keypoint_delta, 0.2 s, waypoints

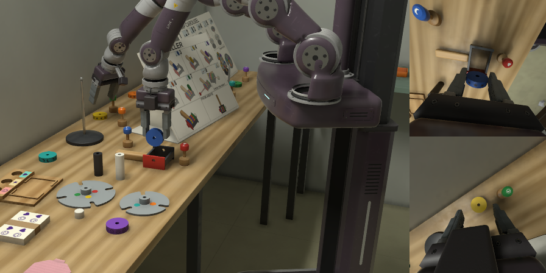R -334 564 1797, -31 91 27, 67 1 74, 68. L -121 545 1426, 1 100 0, 96 -1 -28, 49. Base. Camera 643, 1 36 93, 100 -2 0

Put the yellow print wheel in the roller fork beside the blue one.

R500511498500499505501498504 L500500500496499501505499499 B500500500
